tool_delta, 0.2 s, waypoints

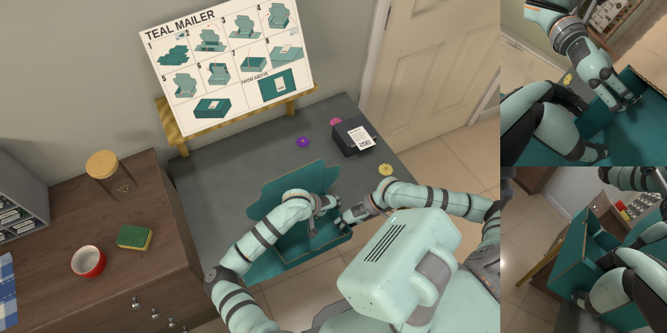R 174 1091 449, -18 98 -3, -97 -18 -18, 4, tips 13 34 102, 18 48 105, 4 54 103. L 116 1039 481, 3 100 9, -87 7 -49, 52, tips 12 -7 104, 18 -72 105, 3 -72 105. Base. Camera 1876, -10 84 54, 99 12 0

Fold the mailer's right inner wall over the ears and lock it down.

R500499506503499500496t506518492i498480490m500496498 L500501507500500500501t500501500i500501500m500501500 B500500500
